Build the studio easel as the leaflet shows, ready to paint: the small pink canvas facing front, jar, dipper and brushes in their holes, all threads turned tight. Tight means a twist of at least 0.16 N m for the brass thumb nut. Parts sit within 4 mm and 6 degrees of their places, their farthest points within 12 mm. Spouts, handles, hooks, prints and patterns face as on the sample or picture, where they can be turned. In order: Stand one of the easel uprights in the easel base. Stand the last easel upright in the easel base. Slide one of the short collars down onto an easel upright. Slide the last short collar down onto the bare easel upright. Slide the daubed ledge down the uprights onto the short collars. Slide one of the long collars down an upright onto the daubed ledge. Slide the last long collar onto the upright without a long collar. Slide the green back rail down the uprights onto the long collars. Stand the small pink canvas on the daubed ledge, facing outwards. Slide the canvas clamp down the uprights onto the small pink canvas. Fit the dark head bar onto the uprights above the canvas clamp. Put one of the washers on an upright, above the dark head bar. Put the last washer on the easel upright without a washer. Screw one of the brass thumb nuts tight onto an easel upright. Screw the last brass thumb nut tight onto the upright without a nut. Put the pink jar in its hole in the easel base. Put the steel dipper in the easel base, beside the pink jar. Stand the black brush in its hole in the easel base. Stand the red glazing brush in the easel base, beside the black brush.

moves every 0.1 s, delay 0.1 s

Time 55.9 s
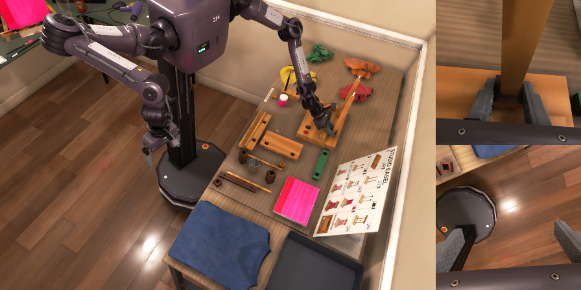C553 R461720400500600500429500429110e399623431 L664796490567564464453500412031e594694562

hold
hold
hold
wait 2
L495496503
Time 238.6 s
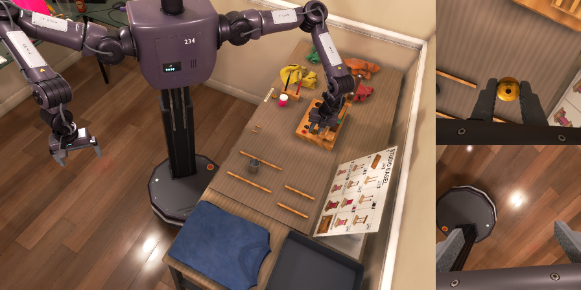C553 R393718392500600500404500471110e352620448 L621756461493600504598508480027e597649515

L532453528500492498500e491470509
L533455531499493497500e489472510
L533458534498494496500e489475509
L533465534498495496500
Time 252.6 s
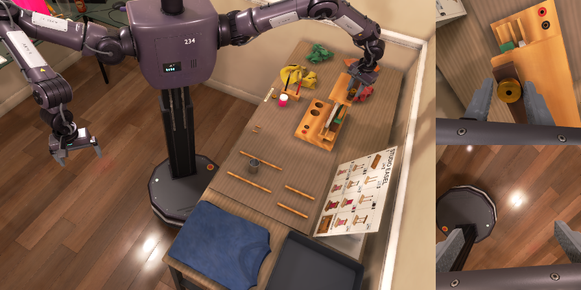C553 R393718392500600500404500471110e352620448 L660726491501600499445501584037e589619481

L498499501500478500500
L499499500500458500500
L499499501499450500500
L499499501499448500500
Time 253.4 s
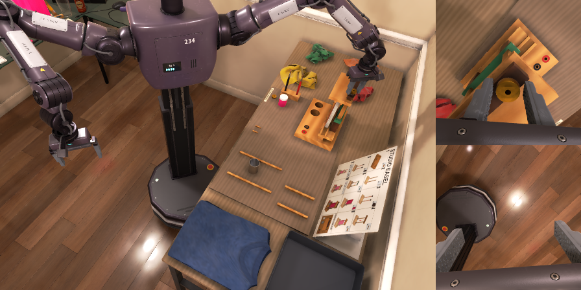C553 R393718392500600500404500471110e352620448 L660726491500600499403500476037e588615491

L499498501500449500500
L499499501499449500500
L499499501500448500500
L499499501500448500500
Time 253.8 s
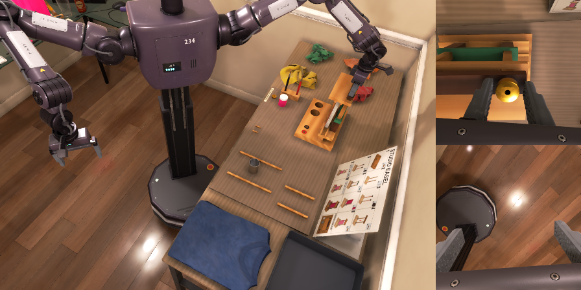C553 R393718392500600500404500471110e352620448 L660726490501600499449499414037e588615498

L499499501500449500500
L498499501500449500500
L498499501500449500500e502506511
L499499501499448500500
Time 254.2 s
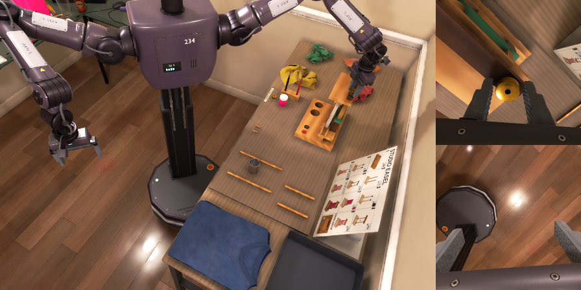C553 R393718392500600500404500471110e352620448 L660726490501600499526499403037e589617505

L499498501499448500500
L498499501500449501500
L499499501500449501500
L499499500500448500500
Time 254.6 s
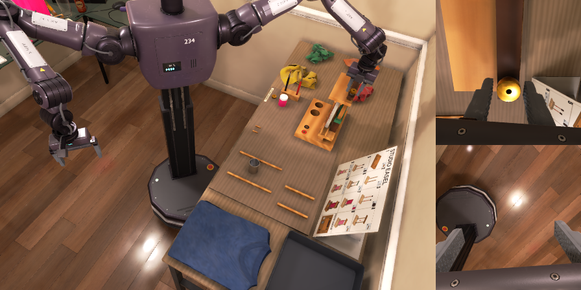C553 R393718392500600500404500471110e352620448 L660725491501600499587499451037e590621511

L498499500499449500500
L498499501499449500500e503512508
L498499502500448501500
L499499501500448501500
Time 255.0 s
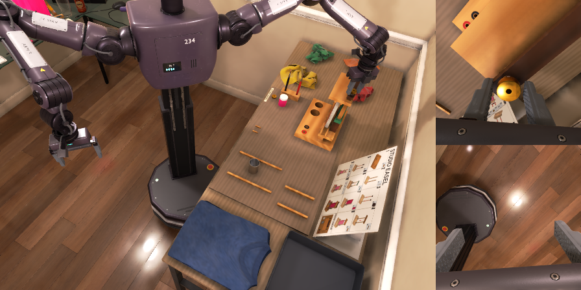C553 R393718392500600500404500471110e352620448 L660726491501600499596499528037e592627516

L499499500499449500500
L498499501499449500463
L498499501500448501500
L498499501500452501500
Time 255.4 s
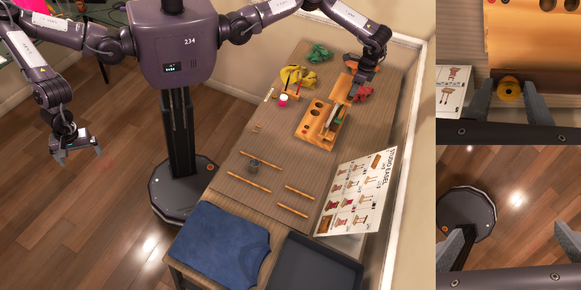C553 R393718392500600500404500471110e352620448 L660725491501600499547501588037e593633519

L498499501500471500500
L498499501500490500500
hold
hold
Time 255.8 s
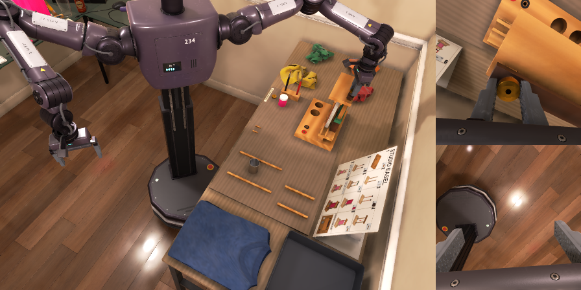C553 R393718392500600500404500471110e352620448 L660725491500600499512501599027e594636520

L498499501500523499500e499492497
L498499501500546499500
L498499501500552500500
L499499500501552499500
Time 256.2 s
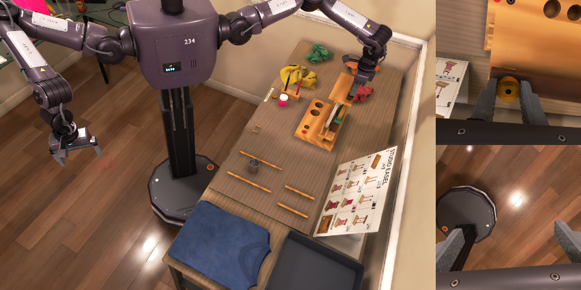C553 R393718392500600500404500471110e352620448 L660725491501600499553501585027e593633519

L499499500501553499500
L499499501500553499500
L499499501500553499500e498484488
L499499501501553499500
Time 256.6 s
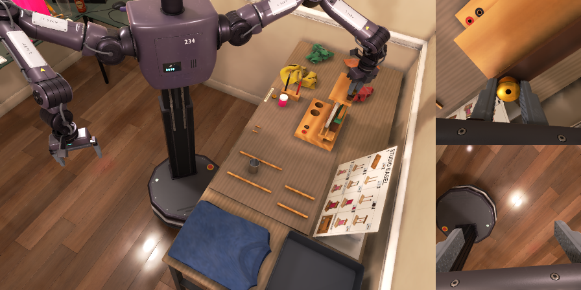C553 R393718392500600500404500471110e352620448 L660726490500600499598500520027e592628516

L499499501501553499500
L499499501500552499500
L499499501500552498500
L499499501500553498500
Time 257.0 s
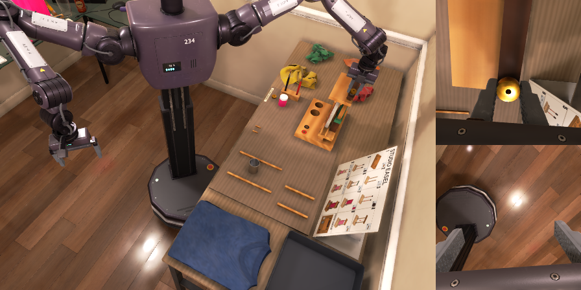C553 R393718392500600500404500471110e352620448 L660726491500600499582500442027e591622510

L499499501500553499500
L499499500500552499500
L499499500500552499500
L499499500500553499500
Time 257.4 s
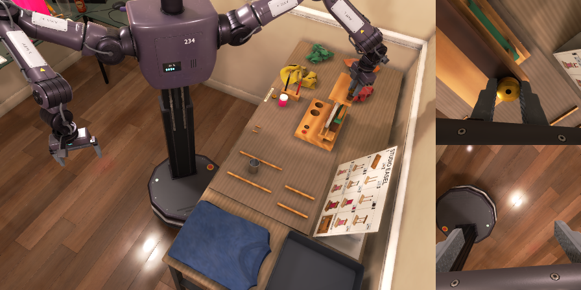C553 R393718392500600500404500471110e352620448 L660726491500600500514500401027e589617505

L499499501500552499500
L499499501500552499500
L499499501500553499500
L499499501500553499500
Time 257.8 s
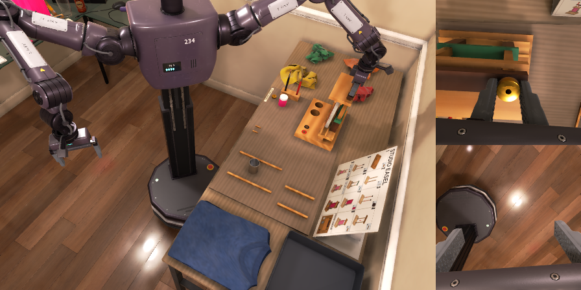C553 R393718392500600500404500471110e352620448 L660726491501600499438500421027e588615499

L499499501500553499500e501501480
L499499500501552499500
L499499500501552499500
L500499500500553499500
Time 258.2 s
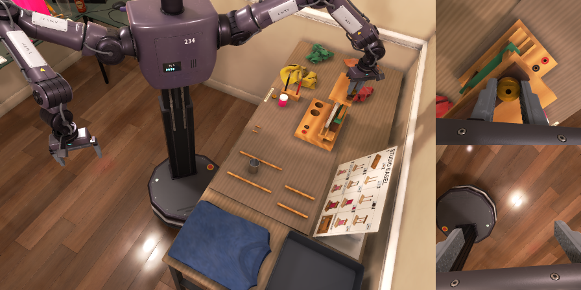C553 R393718392500600500404500471110e352620448 L660726491501600499400500491027e588615491

L500500501500553499500
L499500501500552499500
L499499501500552499500
L500500500500549499500
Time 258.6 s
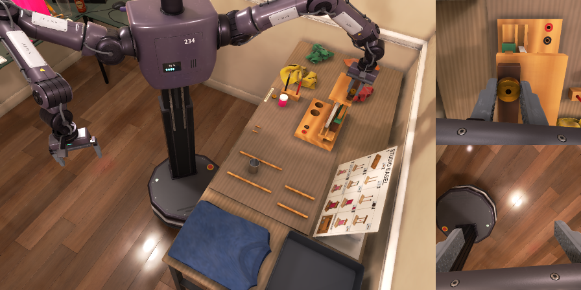C553 R393718392500600500404500471110e352620448 L660726491500600499425501566027e589618484

L500500500500530499500
L499499501500510499500
hold
hold
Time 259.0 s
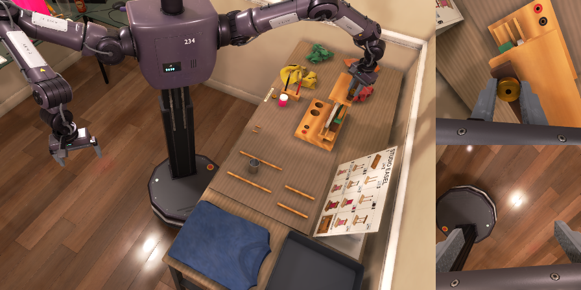C553 R393718392500600500404500471110e352620448 L660726491500600499454501589027e589620480

hold
L499499500500499499510
hold
hold
hold
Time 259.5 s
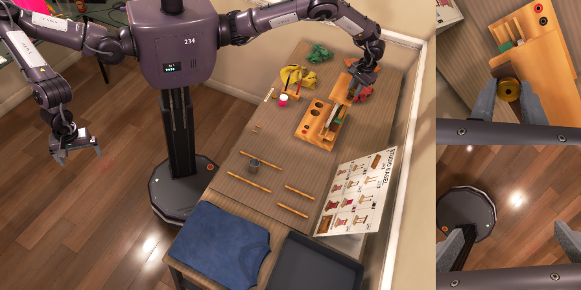C553 R393718392500600500404500471110e352620448 L660726490501600499454501589035e589620480

L499499501500497500500
L498499502499478500500
L498499501499457500500
L498499501499449500500
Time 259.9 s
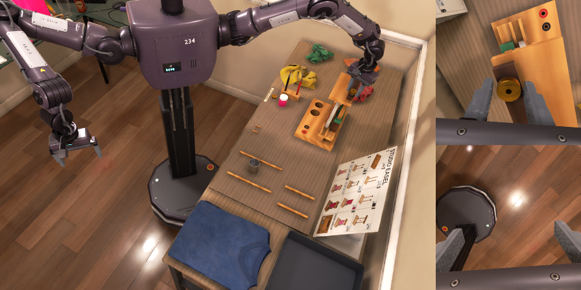C553 R393718392500600500404500471110e352620448 L660726491501600499434501575037e589619481

L499499501500448501500
L499499501500447501500
L499499501500447500500
L498499500499448500500
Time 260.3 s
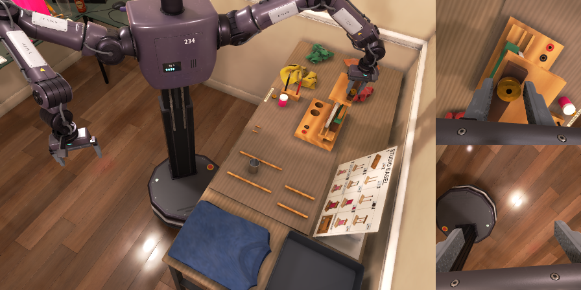C553 R393718392500600500404500471110e352620448 L660726491500600499400500504037e588616488

L498499500499448500500
L499499501500448500500
L499499501500448500500
L499499501500448500500
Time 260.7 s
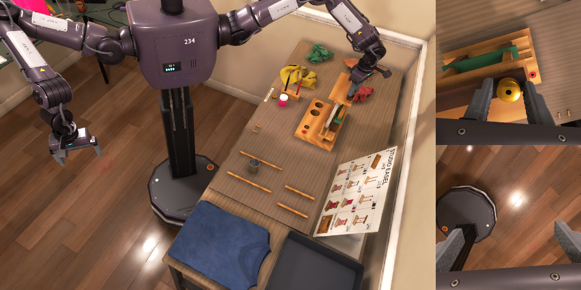C553 R393718392500600500404500471110e352620448 L660726491501600499428500431037e588615495

L499499501500448500500
L499499501500447501500
L499498500499447501500
L498499501499448500500
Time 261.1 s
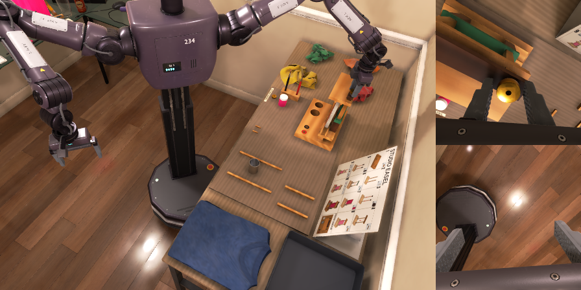C553 R393718392500600500404500471110e352620448 L660726490500600499501499400037e589616502

L499499501500448500500
L499499501500447500500e503508509
L498499501500447501500
L498499501500448501500
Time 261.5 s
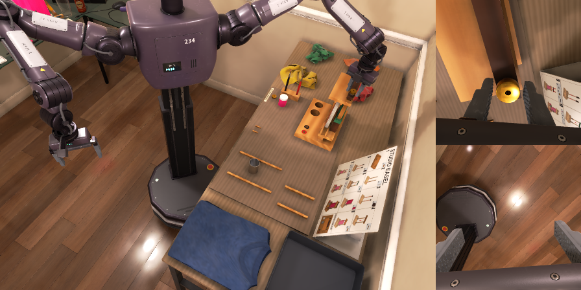C553 R393717392500600500404500471110e352620448 L660726491501600499573499432037e590620509

L499499501500448500500
L499499501500448500500
L499499501499448500500
L498499501499448500500
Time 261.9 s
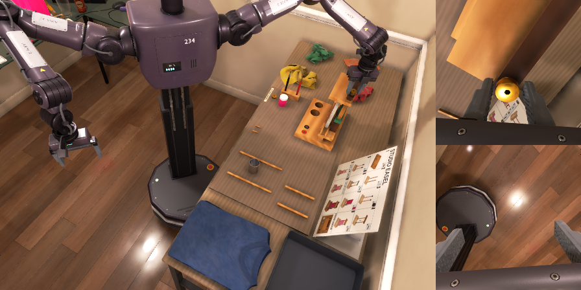C553 R393718392500600500404500471110e352620448 L660726491501600499600499506037e592625514

L498499501500448501500
L498499501500448501500
L499499501500447500463
L498499501499447500500
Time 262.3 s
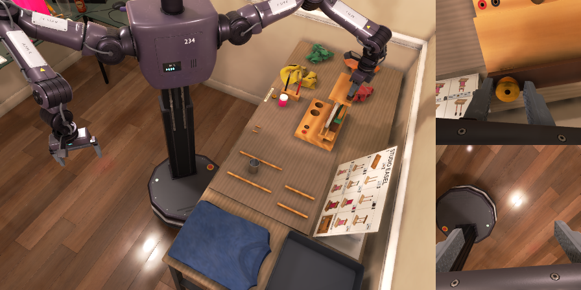C553 R393718392500600500404500471110e352620448 L660726491501600499565500576037e593632518

L498499501499451500500e501509504
L498499501500470501500
hold
L498499500500499500500
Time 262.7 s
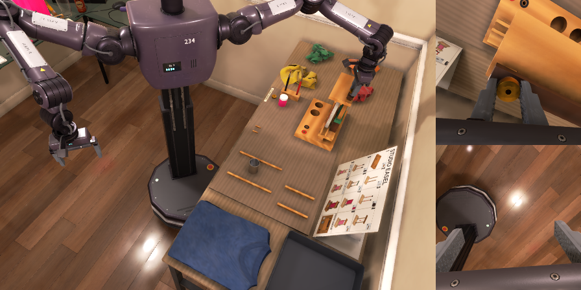C553 R393718392500600500404500471110e352620448 L660726491501600499513501599027e593636520

hold
hold
hold
L499499501500522500500
L499499501500545499500
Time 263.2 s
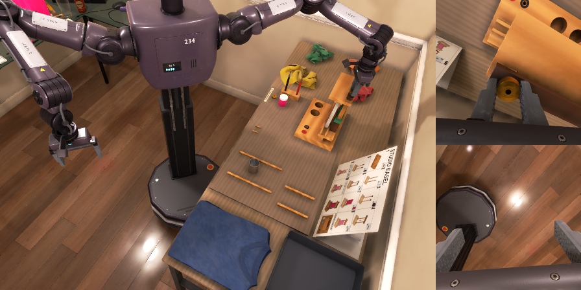C553 R393718392500600500404500471110e352620448 L660726490501600499513500599027e593636520

L498499501500552499500
L498499501500553499500e498485492
L499499501501553499500
L499499501501553499500
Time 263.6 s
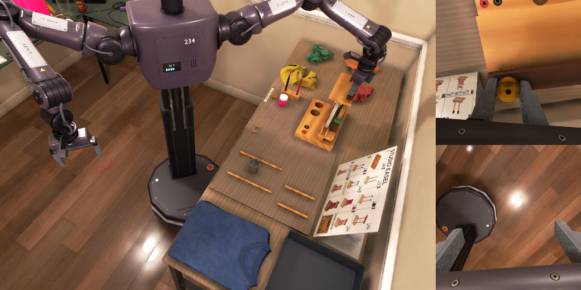C553 R393718392500600500404500471110e352620448 L660726491501600499577500564027e593631518

L499499500501553499500
L499499501501552499500
L499499501500552499500
L499499501500553499500
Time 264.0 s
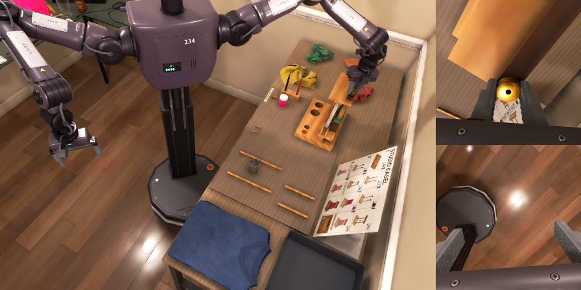C553 R393718392500600500404500471110e352620448 L660726490500600499599500488027e592625513

L499499501500553498500
L499499501500552498500
L499499500500553499500e498488484
L500499500500553499500
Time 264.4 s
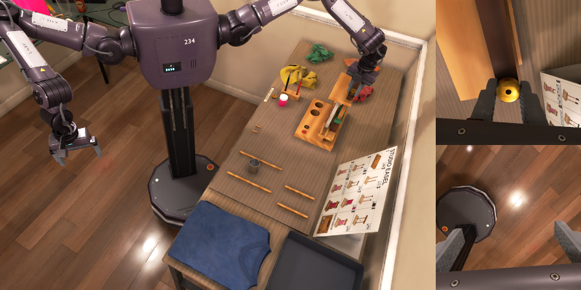C553 R393718392500600500404500471110e352620448 L660726491500600499560499420027e590620509

L499499501500552499500
L499499501500552499500
L499499501500553499500
L499499500500553499500
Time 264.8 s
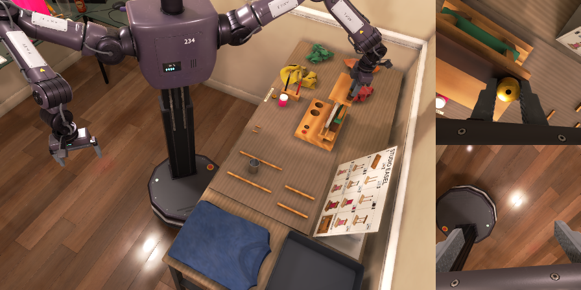C553 R393718392500600500404500471110e352620448 L660726491500600499483499401027e589616502

L499499501500552499500
L499499501500552499500
L499500501500553499500
L499500500501553499500
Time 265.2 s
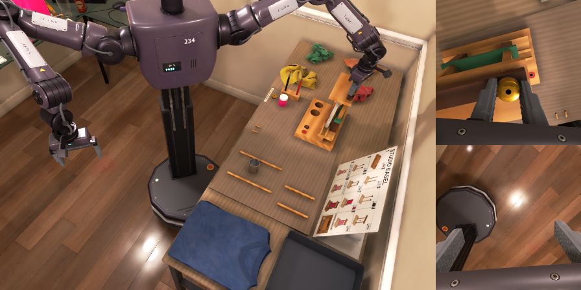C553 R393718392500600500404500471110e352620448 L660726491500600499417499444027e589615495

L499500501501552499500
L500500501500553499500
L500500501500552499500
L499500501500552499500
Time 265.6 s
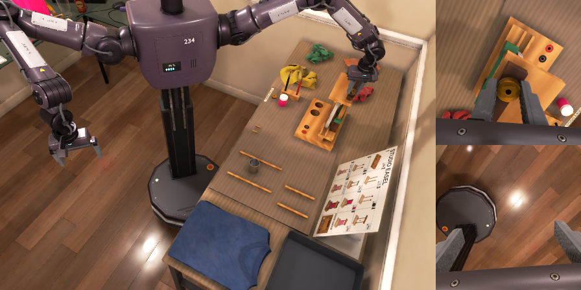C553 R393718392500600500404500471110e352620448 L660726491500600499402500522027e589616488

L499500501500553499500
L500500500500549499500
L500500500500530499500
hold
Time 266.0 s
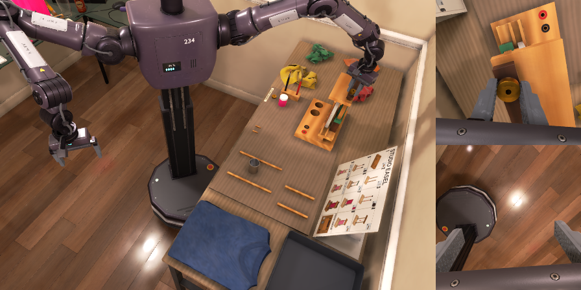C553 R393718392500600500404500471110e352620448 L660726491500600499447501585027e589619482

hold
hold
L499499501499500499510
hold
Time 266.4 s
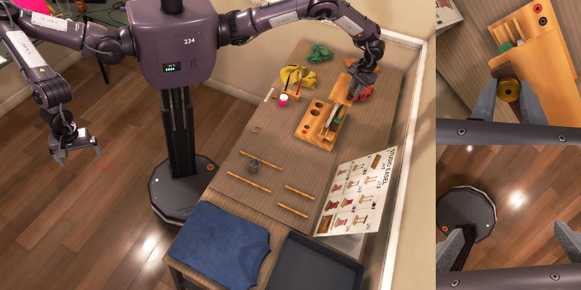C553 R393718392500600500404500471110e352620448 L660726491500600499455501589027e589620481

hold
hold
hold
hold
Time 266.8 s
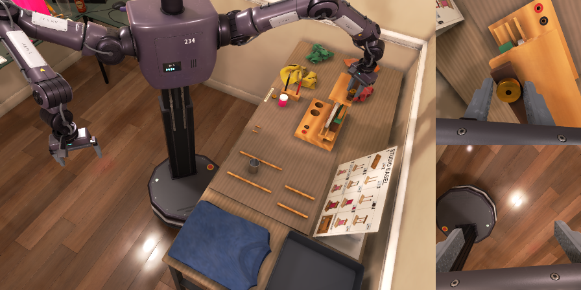C553 R393718392500600500404500471110e352620448 L660726490501600499455501589037e589619481

L499499501500487500500
L499499501500466500500
L498499501500452501500
L498499501499448501500
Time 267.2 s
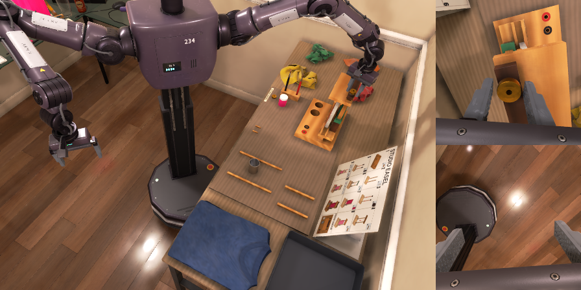C553 R393718392500600500404500471110e352620448 L660726491501600499427501569037e589618483

L499499501499447500500e499496511
L499499501500447500500
L499499500500447500500
L498499500500447500500
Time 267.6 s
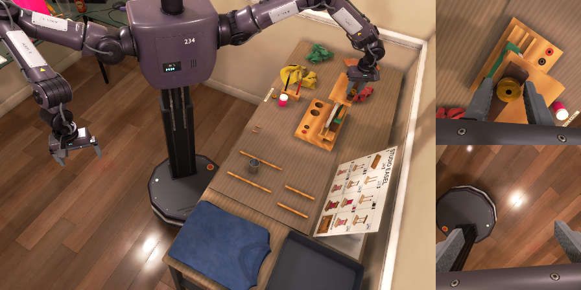C553 R393718392500600500404500471110e352620448 L660726491501600499400501494037e589616489

L498499501500448500500
L499499501499448500500
L499499501499448500500
L499499501500447500500
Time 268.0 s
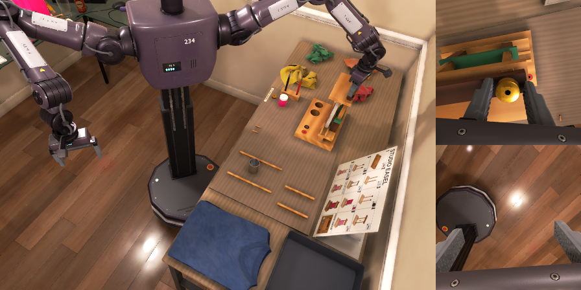C553 R393718392500600500404500471110e352620448 L660726491501600499436500424037e588615496

L499499500500447501500
L499499501500447501500
L499499501500447500500
L499499501500448500500
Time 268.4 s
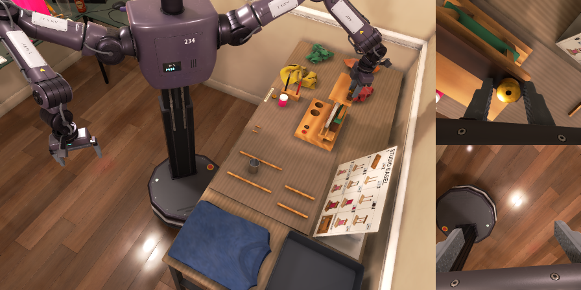C553 R393718392500600500404500471110e352620448 L660726491500600499512499401037e589617503

L499499501499448500500
L498499501499447500500
L498498501500447501500
L499498501500448501500
